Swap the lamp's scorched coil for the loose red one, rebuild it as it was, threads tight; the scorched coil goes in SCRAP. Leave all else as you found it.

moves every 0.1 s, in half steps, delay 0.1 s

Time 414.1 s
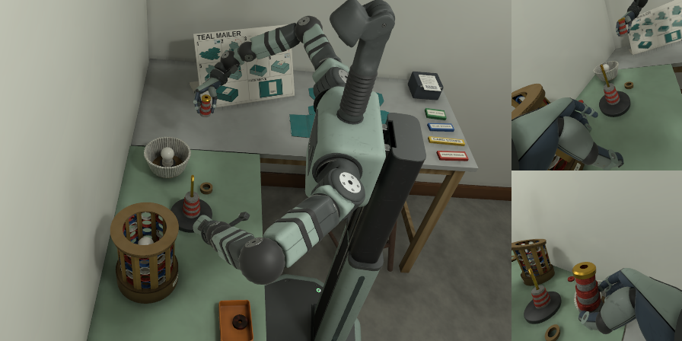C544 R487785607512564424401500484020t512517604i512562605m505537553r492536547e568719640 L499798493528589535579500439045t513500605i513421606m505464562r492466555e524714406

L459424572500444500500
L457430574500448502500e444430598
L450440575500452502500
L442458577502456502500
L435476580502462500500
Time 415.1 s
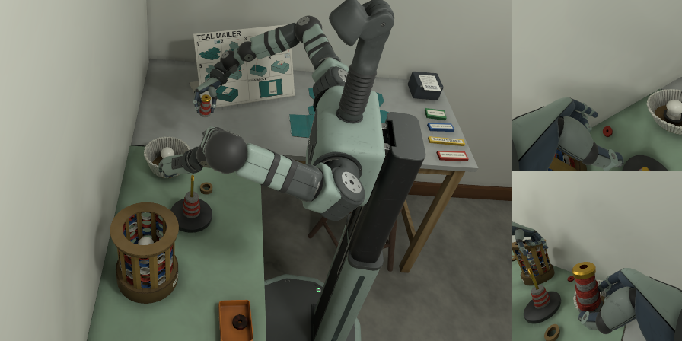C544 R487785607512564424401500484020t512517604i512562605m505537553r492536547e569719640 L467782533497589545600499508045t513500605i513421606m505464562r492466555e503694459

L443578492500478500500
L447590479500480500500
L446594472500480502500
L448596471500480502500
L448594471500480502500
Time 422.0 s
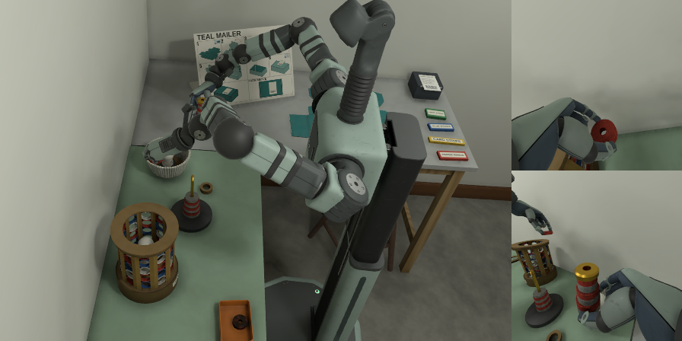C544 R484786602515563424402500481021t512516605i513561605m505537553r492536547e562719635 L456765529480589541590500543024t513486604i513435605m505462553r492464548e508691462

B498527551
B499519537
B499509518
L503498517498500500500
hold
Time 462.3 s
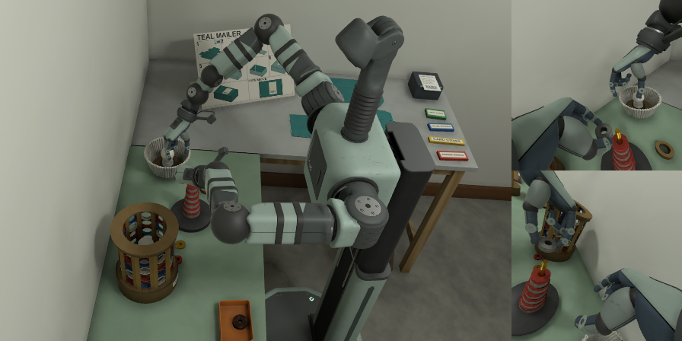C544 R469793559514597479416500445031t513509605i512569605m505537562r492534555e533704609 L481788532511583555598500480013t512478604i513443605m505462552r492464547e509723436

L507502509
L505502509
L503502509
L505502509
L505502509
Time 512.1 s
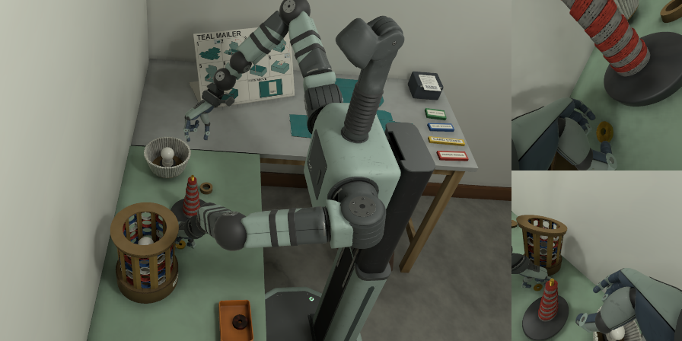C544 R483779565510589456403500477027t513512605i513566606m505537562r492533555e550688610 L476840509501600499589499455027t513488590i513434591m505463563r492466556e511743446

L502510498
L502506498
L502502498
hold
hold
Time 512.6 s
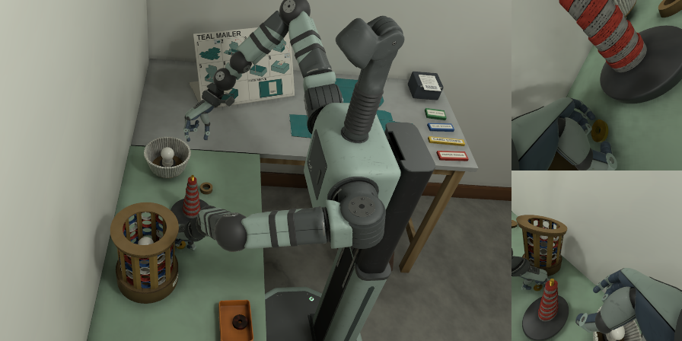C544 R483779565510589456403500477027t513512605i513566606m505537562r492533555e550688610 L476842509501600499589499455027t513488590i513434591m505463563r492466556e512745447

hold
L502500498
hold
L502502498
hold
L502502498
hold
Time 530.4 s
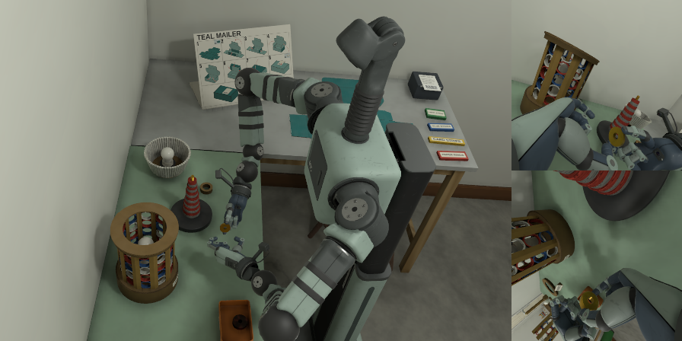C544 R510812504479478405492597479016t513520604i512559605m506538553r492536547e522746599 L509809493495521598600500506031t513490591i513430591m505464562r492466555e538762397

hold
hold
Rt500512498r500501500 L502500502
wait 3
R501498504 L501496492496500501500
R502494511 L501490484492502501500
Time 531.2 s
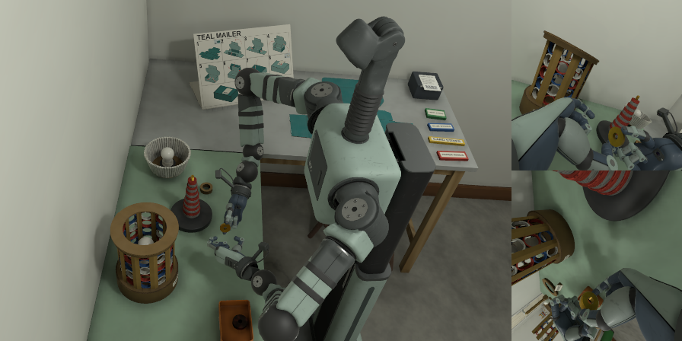C544 R510812504479478405492597479016t512520605i512559605m506538553r492537547e522746599 L509809493495521598600500506031t513490591i513430591m505464562r492466555e538762398

R501488520 L499484473487506502500
R499484528502500502500 L497480461481510503500
R498478536504498503500 L495472448473514505500
R497472542503496505500 L492466440466516506500
R496466546503496505500 L491464435464516506500
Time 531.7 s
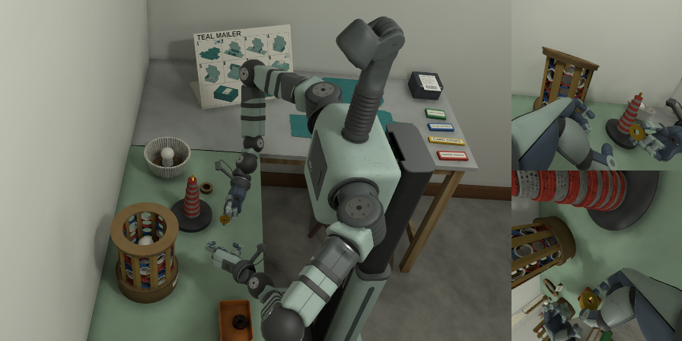C544 R509809511480479404491598480016t512519605i512559605m506538553r492537547e525741604 L508804483501538592600504497031t513490591i513430591m505464562r492466555e538749390

R496464548503496507500 L491464437462518506500e532398455
R494462548503494507500 L490464441458520507500
R494460548505494507500 L489464447456522507500
R494460548505494507500 L488464453454522506500
R494462548505494507500 L486466461454522508500
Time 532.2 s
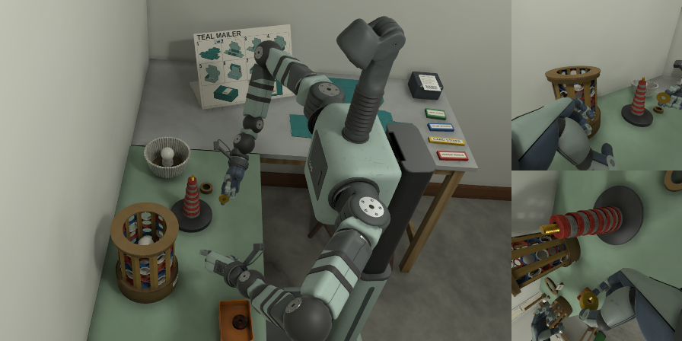C544 R508799523485482403486598484016t512519605i512559605m506538553r492537547e535729613 L505796467512569571598505478031t513490591i513430591m505464562r492466555e546723379

R494462548505494507500e577488534 L487470467458520507500
R494462546505496507500 L490476476464516506500
R494460544505496507500 L493482483475510504500
R492460543503494507500 L496488489483508503500
R494460544503492507500
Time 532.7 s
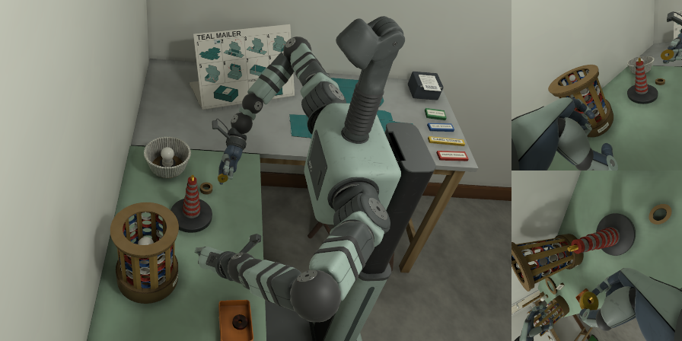C544 R505790536491486401480597488016t512519605i512559605m506538553r492537547e559729622 L502791460516588544593501464031t513490591i513430591m505464562r492466555e546705382

R494462548505494507500
R494462548507494507500 L500500498
R494462546507494507500
R493466539507492509500
R490472533510490514500
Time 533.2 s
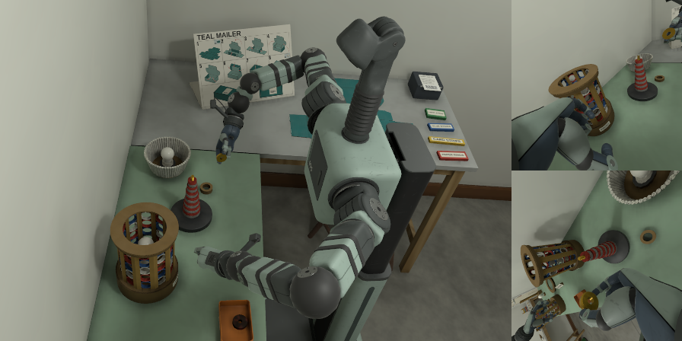C544 R503780549497490400474596491016t512519605i512559605m506538553r492537547e574737622 L502790459517589542593500463031t513490591i513430591m505464562r492466555e546703382

R486480524513486519500
R485486516517482521500
R483492507520478526500
R480496501523478530500
R478498496525476533500
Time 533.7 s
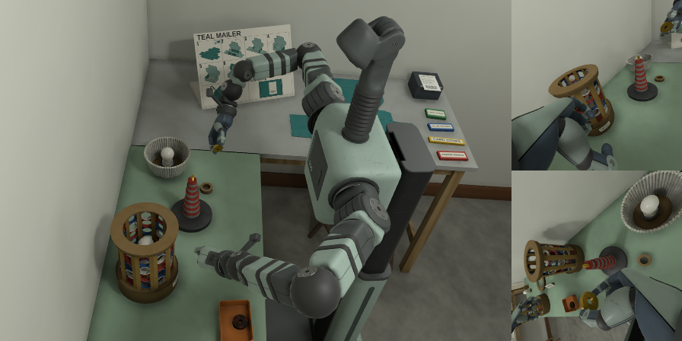C544 R500777554511503401459591498016t512519605i512559605m506538553r492537547e569733623 L502790459517589542593500463031t513490591i513430591m505464562r492466555e546703382

R481498495525476533500
R481500495525476533500
R481500495525476533500
R481500495525476533500
R481500495525476533500
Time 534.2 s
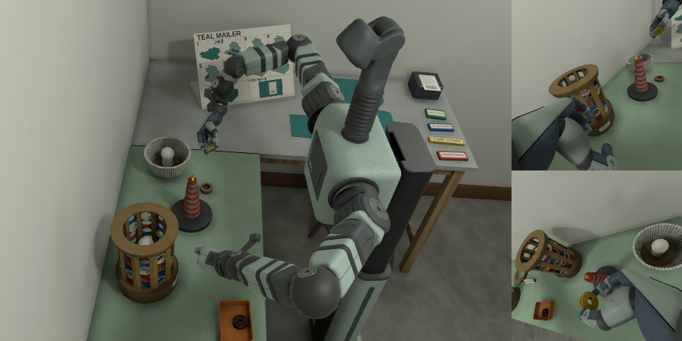C544 R494778553529533410431573505016t512519605i512559605m506538553r492537547e560727622 L502790459517589542593500463031t513490591i513430591m505464562r492466555e546703382

R483498493525476531500
R483498493525476531500
R483500493523476532500
R483500493523476532500
R483500495525476533500
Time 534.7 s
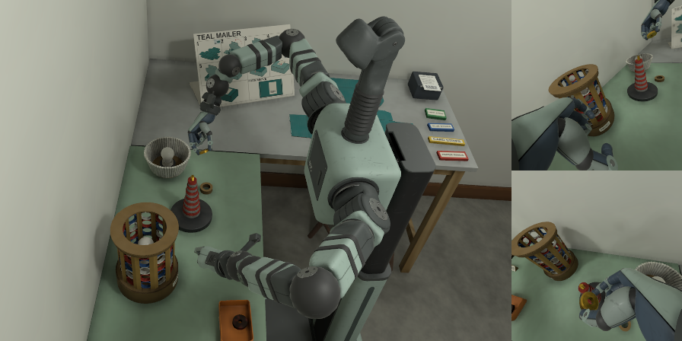C544 R489779552534560428413549500016t512519605i512559605m506538553r492537547e553721621 L502790459517589542593500463031t513490591i513430591m505464562r492466555e546703382

R483500495525476533500
R485500493523476530500
R485500491523476530500
R485500493525476533500
R485502493525476533500
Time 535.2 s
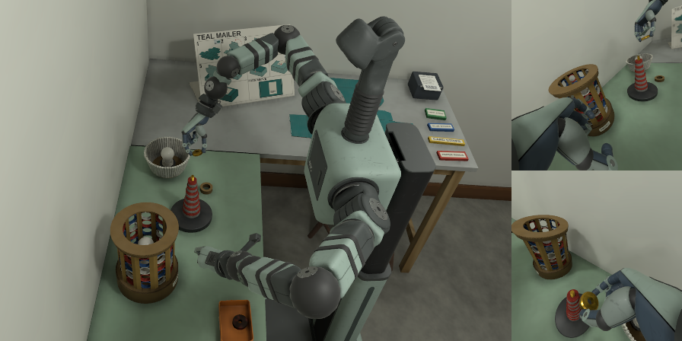C544 R483780551527583451404523487016t512519605i512559605m506538553r492537547e549717619 L502790459517589542593500463031t513490591i513430591m505464562r492466555e546703382

R487504494523478530500
R489506492520480528500
R494508489516484523500
R496512487513488517500
R500516486508492510500
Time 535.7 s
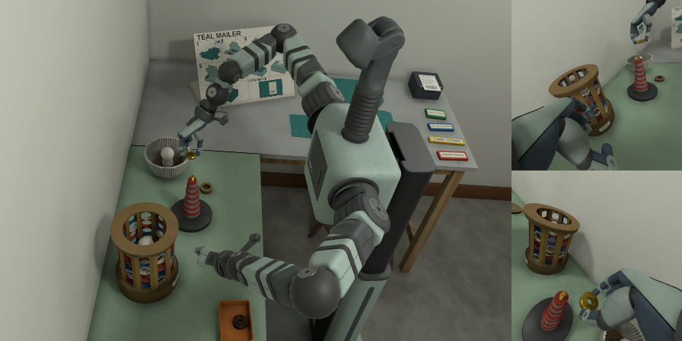C544 R479783549512595471404503472016t512519605i512559605m506538553r492537547e546716618 L502790459517589542593500463031t513490591i513430591m505464562r492466555e546703382

R505518485503496505500
R507516485t502512497
R506514487
R506510491
R503506494
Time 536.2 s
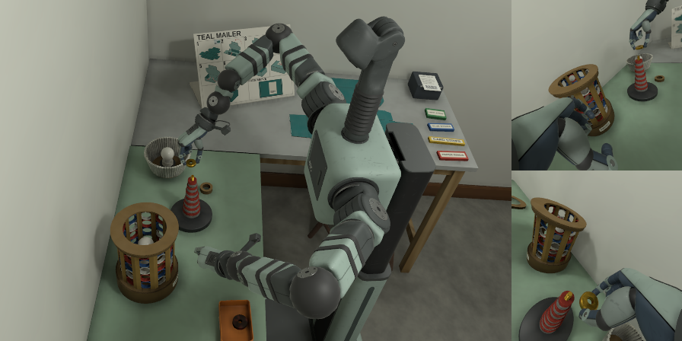C544 R480787546509596473405501469016t513519605i512559605m506538553r492537547e542715617 L502790459517589542593500463031t513490591i513430591m505464562r492466555e546703382

hold
hold
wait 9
R504498501
hold
hold
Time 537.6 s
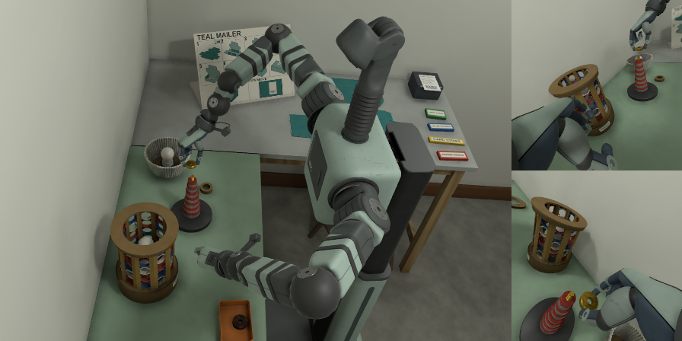C544 R480788545509596473405501469016t513519605i512559605m506538553r492537547e542715616 L502790459517589542593500463031t513490591i513430591m505464562r492466555e546703382

R502500500
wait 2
R502498498
R503498496
R503500492
R506502489
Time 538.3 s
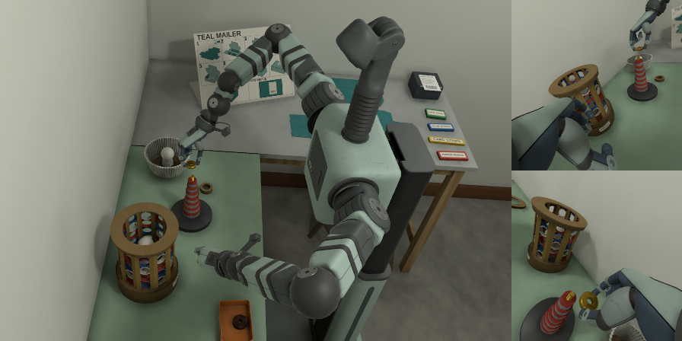C544 R480788545509596473405501469016t513519605i512559605m506538553r492537547e542715616 L502790459517589542593500463031t513490591i513430591m505464562r492466555e546703382

R506504487
R506504487
R504504487
R504504487
R506502487502500500500
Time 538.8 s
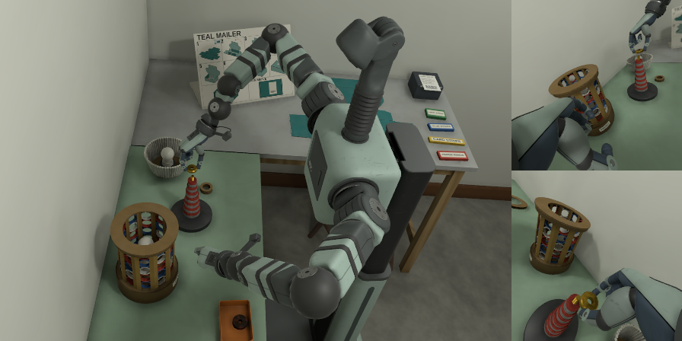C544 R481790542509596473405501469016t513519605i512559605m506538553r492537547e539715615 L502790459517589542593500463031t513490591i513430591m505464562r492466555e546703382

R506502487
R504502487
R504502489
R504502490
hold
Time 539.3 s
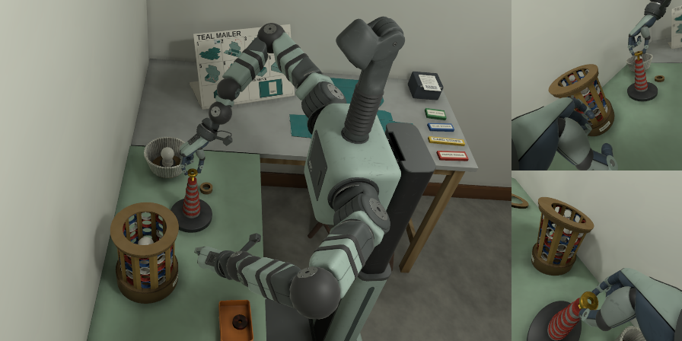C544 R482791539509596474405501469016t513519605i512559605m506538553r492537547e536714613 L502790459517589542593500463031t513490591i513430591m505464562r492466555e546703382

R505500497t500512497
hold
hold
hold
hold
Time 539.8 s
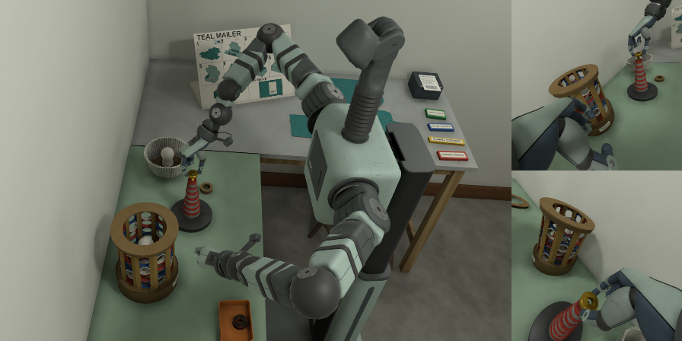C544 R482791538509596474405501469016t512519604i512559605m506538553r492537547e535714613 L502790459517589542593500463031t513490591i513430591m505464562r492466555e546703382

hold
hold
hold
R502498500
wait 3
R502500500
R502502500
R502504500
R502504500
R502504500
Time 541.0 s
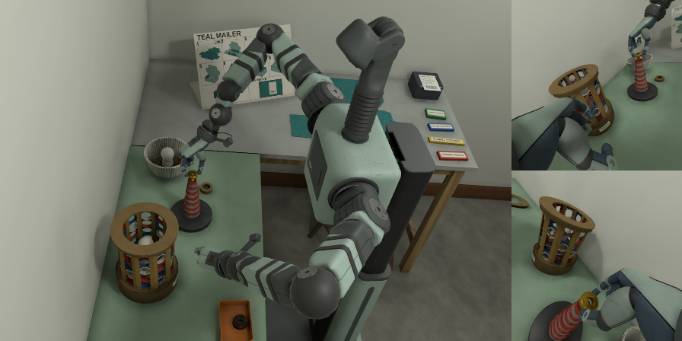C544 R482792538509596474405501469016t512519604i512559605m506538553r492537547e535714613 L502790459517589542593500463031t513490591i513430591m505464562r492466555e546703382

R502504498
R502506498
R502506500
R502504500
R502504500
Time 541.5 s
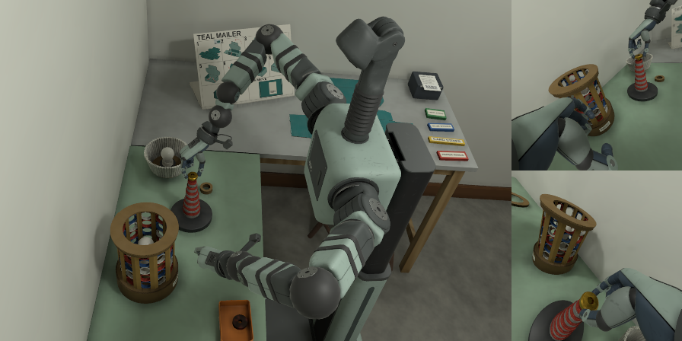C544 R482793538509596474405501469016t512520604i512559605m506538553r492537547e535714612 L502790459517589542593500463031t513490591i513430591m505464562r492466555e546703382

R502504500
R502504500
R502502500
hold
R502500500
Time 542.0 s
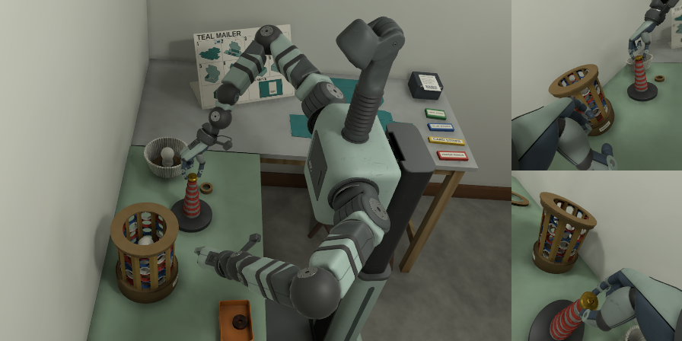C544 R482795538509596474405501469016t512520604i512559605m506538553r492537547e534715612 L502790459517589542593500463031t513490591i513430591m505464562r492466555e546703382

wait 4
R502500500
R502502500
R502504500
R504504501
R504504501t501509498i501491498
R502502500t500503500i500497500
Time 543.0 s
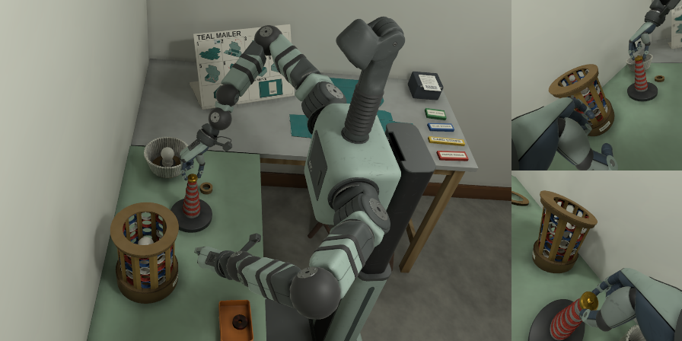C544 R482796538509596474405501469016t512520604i512559605m506538553r492537547e534715612 L502790459517589542593500463031t513490591i513430591m505464562r492466555e546703382

R502502500t500499500i500501500
hold
Rt500499500i500501500
hold
Rt500497500i500503500
Rt500494500i500506500m500499503r500499502
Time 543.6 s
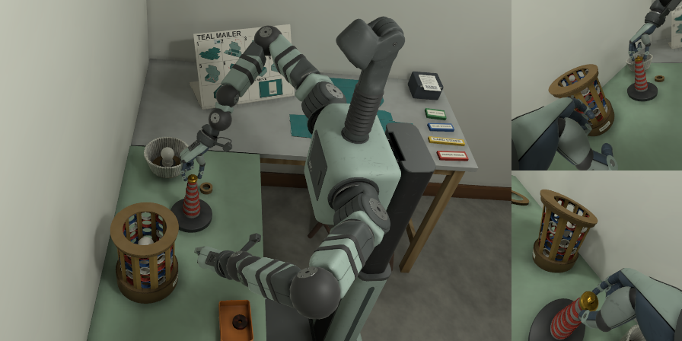C544 R482796538509596474405501469019t512517605i512561605m506538553r492537547e534715612 L502790459517589542593500463031t513490591i513430591m505464562r492466555e546703382

Rt500493500i500507500m500500505r500498505
Rm500500505r500498505
Rm500500505r500498505
Ri501501500m500499504r500499504
Rm500499503
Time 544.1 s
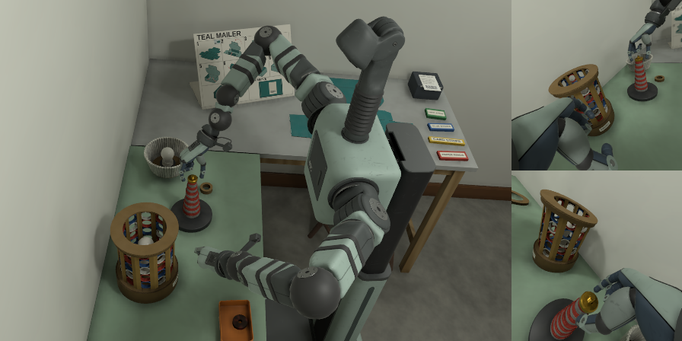C544 R482796538509596474405501469030t512510605i512568605m506537559r492534552e534715612 L502790459517589542593500463031t513490591i513430591m505464562r492466555e546703382

Rm500500502r500500502
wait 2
R502498500
hold
R502498502
R501498506
R498496512
R497492518
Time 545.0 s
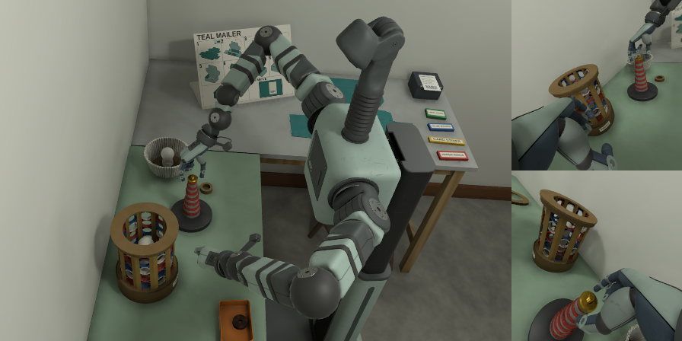C544 R482796539509596474405501469030t512510605i513569606m506537562r492534555e534715612 L502790459517589542593500463031t513490591i513430591m505464562r492466555e546703382

R493486527
R489480539500498500500
R483476552502492502500
R479480563506486503500
R472492576510478504500
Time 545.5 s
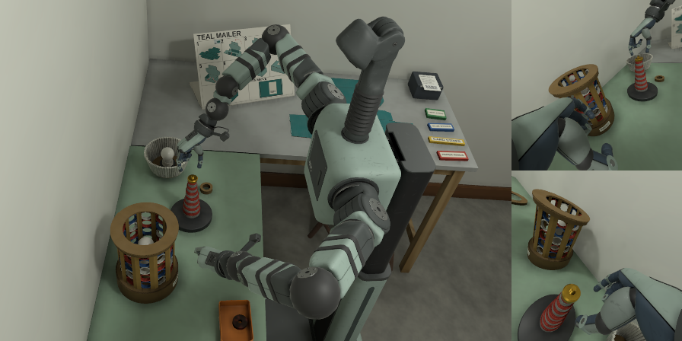C544 R479792547510596474406500467030t512510605i513569606m506537562r492534555e541716616 L502790459517589542593500463031t513490591i513430591m505464562r492466555e546703382

R467508584511468506500
R462528589515460509500
R460542588516458511500
R457554586516458513500
R455560582516458515500
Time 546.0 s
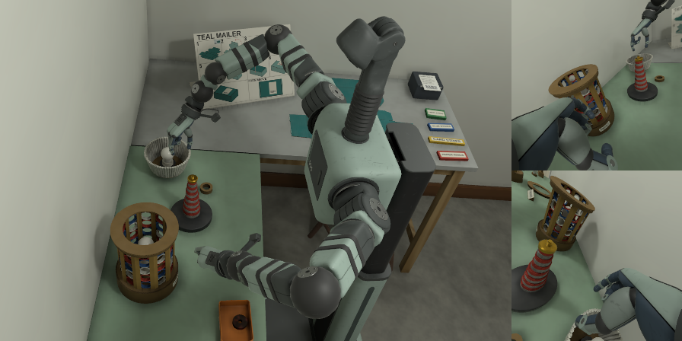C544 R469797569509599488419500441030t512510605i513569606m506537562r492534555e541716616 L502790459517589542593500463031t513490591i513430591m505464562r492466555e546703382

R459556570514462513500
R467546559512468512500
R477532541508478510500
R488518524505486507500
R496506511 L504498499
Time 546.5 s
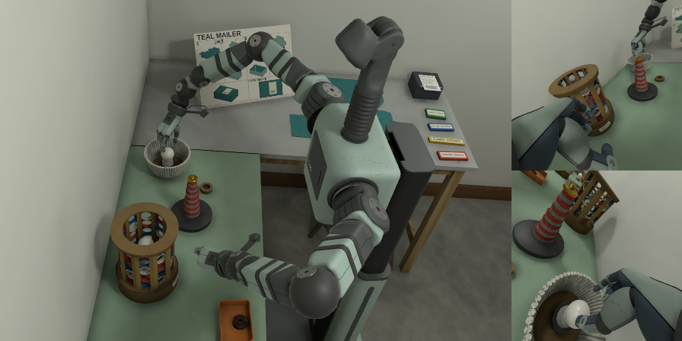C544 R458811587501600499442500419030t512510605i513569606m506537562r492534555e528720609 L502790459517589542593500463031t513490591i513430591m505464562r492466555e546703382

hold
R502498498
hold
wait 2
Ri500501500m500500501
Rt500495501i501506501m499500510r500499504
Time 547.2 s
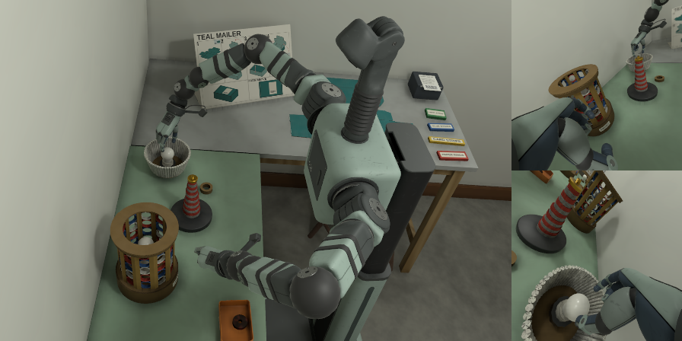C544 R457812588500600500444500417030t512510605i513569606m506537562r492534555e527721608 L502790459517589542593500463031t513490591i513430591m505464562r492466555e546703382

Rt500488500i502513500m498508527r499500520
Rt501483499i504516499m498532539r498521541
Rt501485498i504512499m499550531r498552541
Ri503508498m500544514r499551524
Rm500522501r500536504
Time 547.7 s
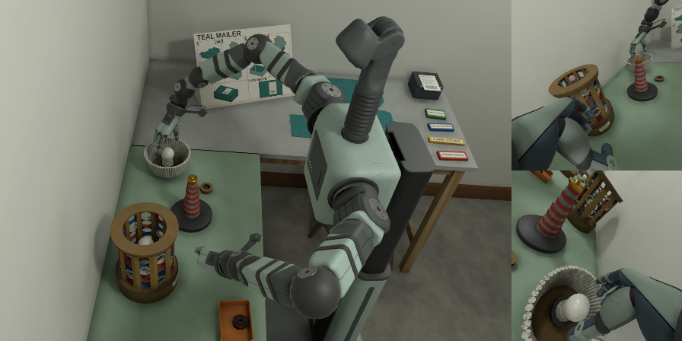C544 R457812588500600500444500417076t513492604i517587605m503574606r490566603e527721608 L502790459517589542593500463031t513490591i513430591m505464562r492466555e546703382

Rm500509499r500515498
Rt500499500
hold
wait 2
R502504498t500503501i500498500m500496500r500496500
R500512498t500507501i500495500m500492500r500493500
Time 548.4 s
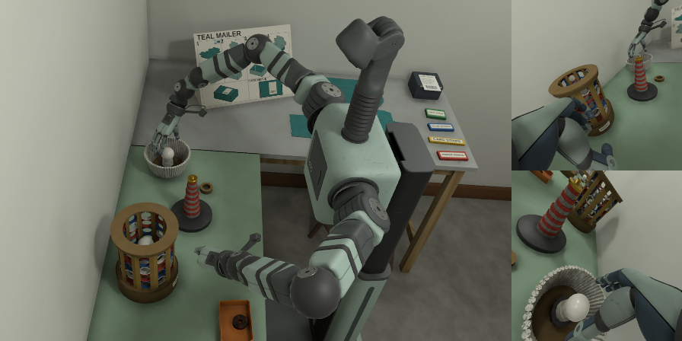C544 R457812588500600500444500417081t513489603i518586605m503590605r490590602e527721608 L502790459517589542593500463031t513490591i513430591m505464562r492466555e546703382

R500526500t500510501i500493500m500490500r500490500
R502538500t500506500i500496498m500495500r500495500
R504548501t500504500i500498498m500495500r500495500
R502548500502500500500t500505500i500502499m500494500r500495500
R502542500t500508500i500498500m500492500r500492500
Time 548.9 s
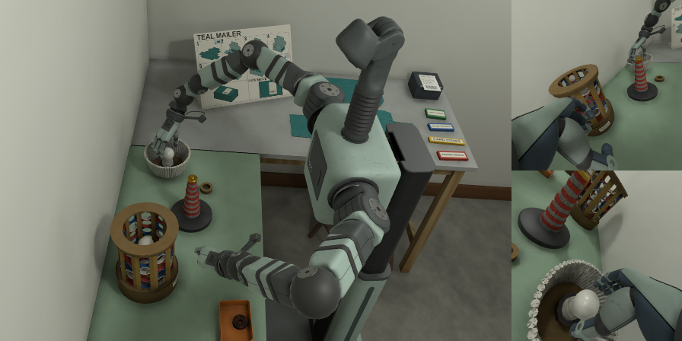C544 R457818588500600500444500417067t513499604i517576606m503580605r490580602e524726606 L502790459517589542593500463031t513490591i513430591m505464562r492466555e546703382

R502534498t500510500i500494500m500490500r500491500
R504526499t500505500i500490500m500495500r500495500
R502518498t500505500i500495500m500495500r500495500
R502512500t500506500i500494500m500494500r500493500
R502508498t500509500i500493500m500491500r500490500
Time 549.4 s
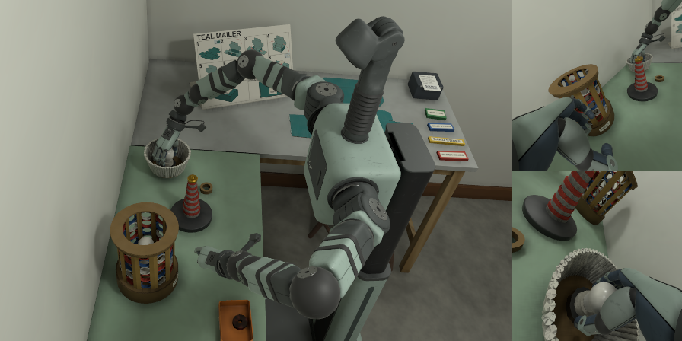C544 R457829588500600500444500417048t513509605i517569605m503569605r490570602e522733603 L502790459517589542593500463031t513490591i513430591m505464562r492466555e546703382

Rt500511500i500490500m500490500r500490500
Rt500506500i500495500m500495500r500495500
Rt500500499i500499500m500499500r500497500
R504500501t501514496i500493498m500496498
Rt502528491i500485496m500492497
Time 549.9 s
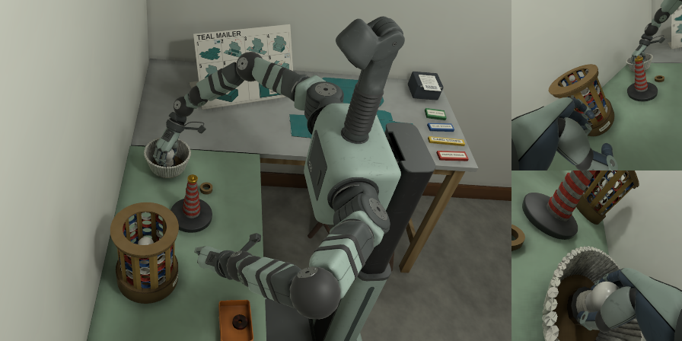C544 R457830588500600500444500417035t513515605i518563606m503562606r490558602e522734603 L502790459517589542593500463031t513490591i513430591m505464562r492466555e546703382

R502498500t503537486i499480494m500489496
Rt503535486i499480494
Rt503535486i499478493m501487496r500498500
hold
hold
hold
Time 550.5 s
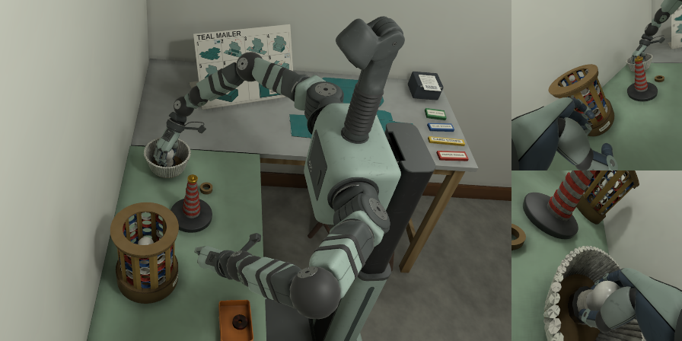C544 R457830588500600500444500417031t513519604i518562605m503562605r490556602e522734603 L502790459517589542593500463031t513490591i513430591m505464562r492466555e546703382

Rt503533487i499479494
Rt503531488i499480494m501488496
hold
Rt502530489i499481495m501488497
hold
R503494496
R503490496t502529490
R502480498t502528490i499482495
R502468500t502527491m501489496
